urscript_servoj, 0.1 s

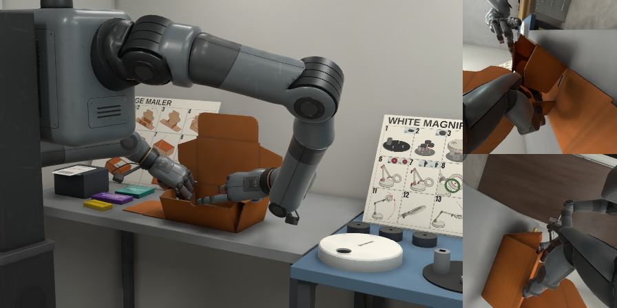R joints 47 72 -96 102 14 41 -42, 485 -105 88, 66 67 -35, -70 71 3, 94, tips 17 -7 123, 33 143 96, 6 64 126, -13 40 67. L joints 2 33 -31 114 40 -44 -66, 528 108 34, 63 1 -78, -4 100 -2, 0, tips 17 -38 107, 24 -52 108, 6 -45 62, -14 -43 57. Torso joints 753. Base. Camera -765 -1061 494, 77 61 -19, 62 -79 1
servoj([0.8196, 1.2493, -1.6669, 1.7752, 0.2366, 0.7140, -0.7311]) # right
rq_move(6) # right
set_thumb([0.017, -0.007, 0.123]) # right
set_index([0.033, 0.143, 0.096]) # right
set_middle([0.006, 0.064, 0.126]) # right
set_ring([-0.013, 0.040, 0.067]) # right
servoj([0.0303, 0.5843, -0.5482, 1.9875, 0.6990, -0.7705, -1.1532]) # left
rq_move(255) # left
set_thumb([0.017, -0.038, 0.107]) # left
set_index([0.024, -0.052, 0.108]) # left
set_middle([0.006, -0.045, 0.062]) # left
set_ring([-0.014, -0.043, 0.057]) # left
set_torso([0.753])
set_base([0.000, 0.000, 0.0000])

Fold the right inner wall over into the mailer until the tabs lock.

servoj([0.7477, 1.2363, -1.6164, 1.7832, 0.2792, 0.7000, -0.9500]) # right
rq_move(12) # right
set_thumb([0.018, -0.004, 0.123]) # right
set_index([0.034, 0.143, 0.096]) # right
servoj([0.0377, 0.5834, -0.5517, 1.9760, 0.7030, -0.7755, -1.1560]) # left
set_thumb([0.020, -0.055, 0.098]) # left
set_index([0.023, -0.038, 0.098]) # left
set_middle([0.006, -0.045, 0.064]) # left
set_torso([0.749])
set_base([0.000, 0.000, 0.0001])
